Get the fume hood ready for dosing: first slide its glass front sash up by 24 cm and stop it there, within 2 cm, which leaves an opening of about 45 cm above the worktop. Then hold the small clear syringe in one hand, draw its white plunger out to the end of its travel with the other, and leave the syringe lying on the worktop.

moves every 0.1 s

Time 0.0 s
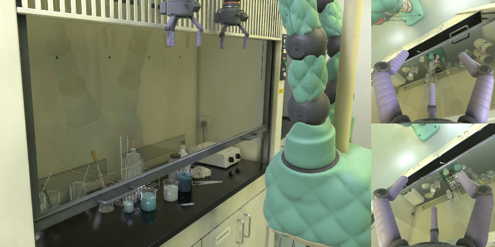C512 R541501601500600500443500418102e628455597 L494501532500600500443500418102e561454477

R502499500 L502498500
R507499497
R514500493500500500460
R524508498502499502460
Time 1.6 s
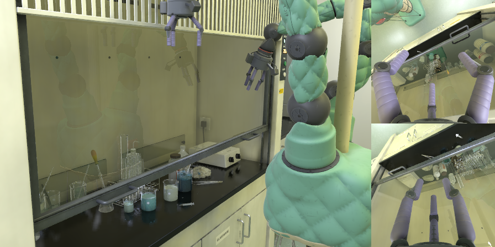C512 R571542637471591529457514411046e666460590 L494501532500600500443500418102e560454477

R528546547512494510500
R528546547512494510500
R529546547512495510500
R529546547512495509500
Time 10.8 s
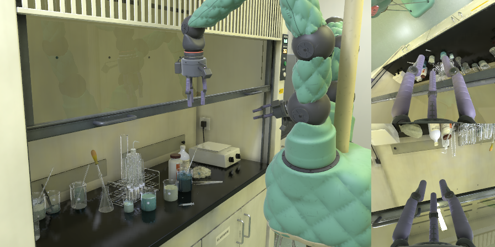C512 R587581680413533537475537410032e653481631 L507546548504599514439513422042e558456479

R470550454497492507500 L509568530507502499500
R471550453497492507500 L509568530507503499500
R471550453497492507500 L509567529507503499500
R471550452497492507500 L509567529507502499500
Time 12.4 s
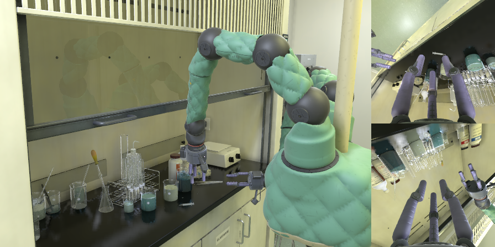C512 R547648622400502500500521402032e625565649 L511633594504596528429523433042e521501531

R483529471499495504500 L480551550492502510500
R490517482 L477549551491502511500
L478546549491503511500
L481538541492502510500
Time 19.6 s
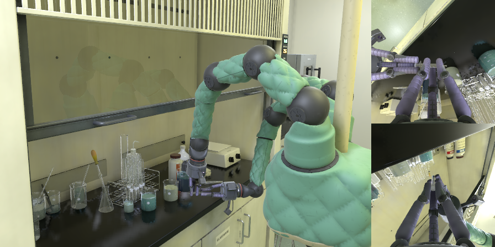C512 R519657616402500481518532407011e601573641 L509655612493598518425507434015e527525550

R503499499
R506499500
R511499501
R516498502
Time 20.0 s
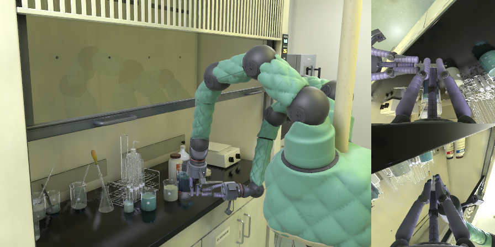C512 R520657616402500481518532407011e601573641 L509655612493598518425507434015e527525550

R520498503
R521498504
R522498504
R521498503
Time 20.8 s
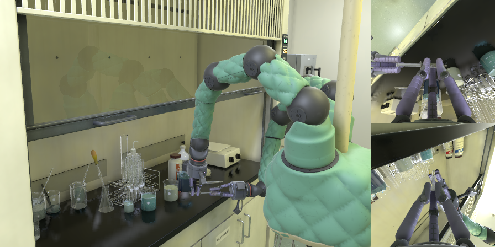C512 R529657618402500481518532407011e609573644 L510655612494598518425508434015e527524550

hold
hold
R504498501501500500521
hold
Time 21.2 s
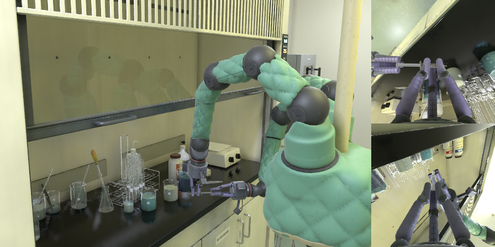C512 R530657618402500480518532407011e610573644 L510655612494598518425508435015e527524550

hold
hold
hold
hold
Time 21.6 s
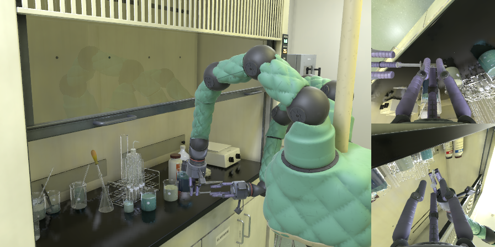C512 R531657618402500481518533407032e611573645 L509655612493598518425507434015e527525550

hold
hold
R509498500
R519497503500500500530 L500499499
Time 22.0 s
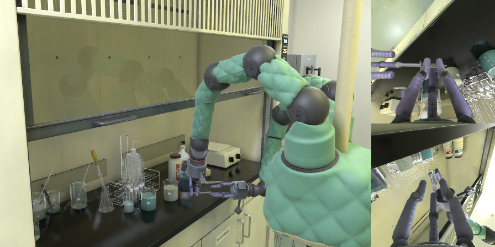C512 R531657618402500481518533407032e611573645 L509655612493598518425507434015e527525550

R537493508 L496504502498500499500
R550487514 L491510506496500498500
R559479518 L483521511492500497500
R559474520 L478529515491501496500
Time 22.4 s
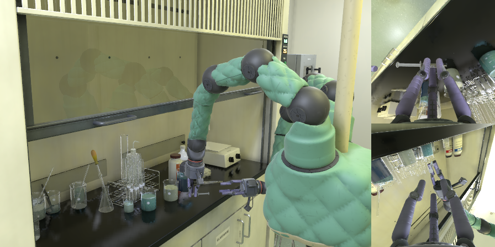C512 R544654622402500481518533407042e623570649 L506658614494599514425505434015e526528553

R549474516 L479533514492501496500
R537479512 L484532511495500497500
R522486506 L491525505
L495518502
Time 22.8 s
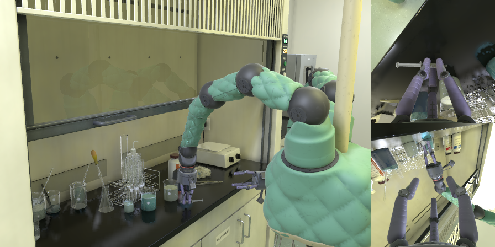C512 R558648627402501481518533407062e635562652 L501668619499600507425503434015e524543559

hold
L499504499500500500517
hold
hold
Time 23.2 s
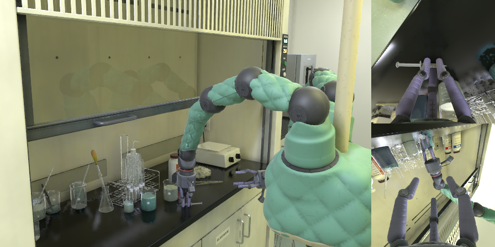C512 R559647627402500481518533407062e636562652 L500671619499600507425503434015e524546559

hold
hold
hold
hold
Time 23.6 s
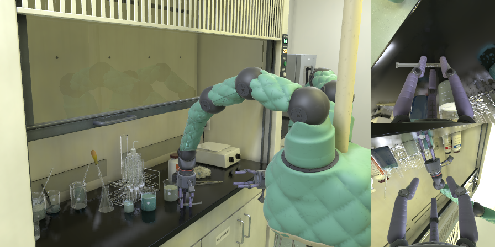C512 R559647627402500481518533407062e636562652 L500671619499600507425503434032e524546559

hold
L501492499
L502485498
L509474493
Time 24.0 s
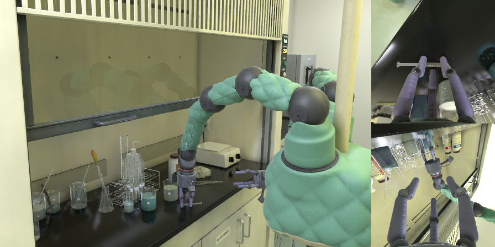C512 R559647627402500481518533407062e636562652 L500670619499600506425503434032e524544559

L518468487
L532468478
L541470471500500500530
L547473466
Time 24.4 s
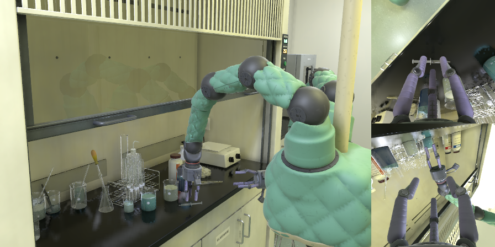C512 R559647627402500480518533407062e636562652 L508660614498600507425503434032e525532556

L549475464
L549476465
L546478467
L538481474
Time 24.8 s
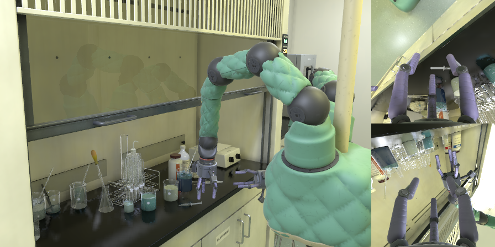C512 R559647627402500480518533407062e636562652 L523653603498600507425503434062e531519551

L528486480
L516491488
hold
hold
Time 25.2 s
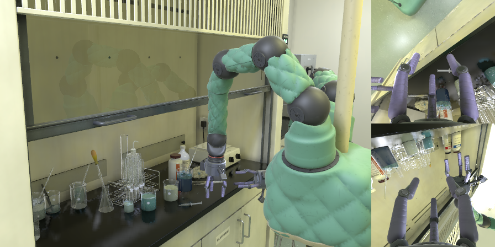C512 R559647627402500481518533407062e636562652 L530650598498600507425503434062e534514548

L501499498
hold
hold
hold
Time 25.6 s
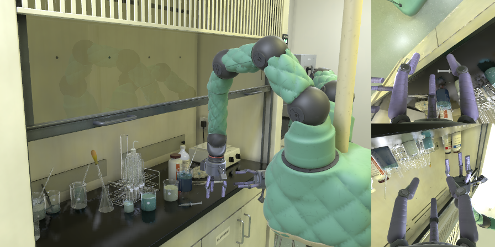C512 R559647627402500481518533407062e636562652 L530650598498600506425503434062e534514548

hold
hold
hold
hold
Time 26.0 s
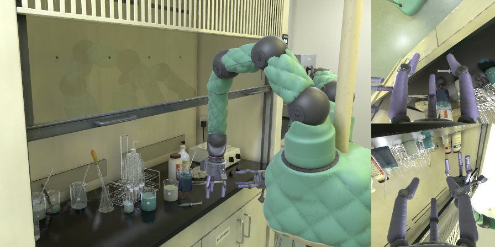C512 R559647627402500481518533407062e636562652 L530650598498600506425503434062e534514548

hold
hold
hold
hold
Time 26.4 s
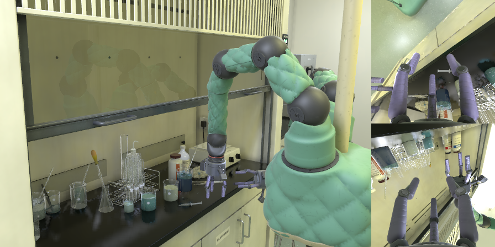C512 R559647627402500481518533407062e636562652 L530650598498600506425503434062e534514548

hold
hold
hold
hold
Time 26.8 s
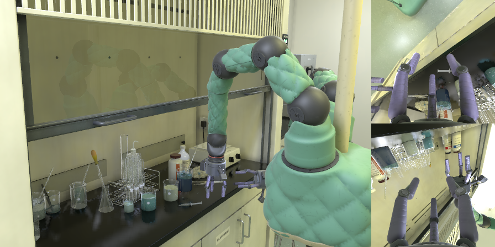C512 R559647627402500481518533407062e636562652 L530650598498600506425503434062e534514548

done
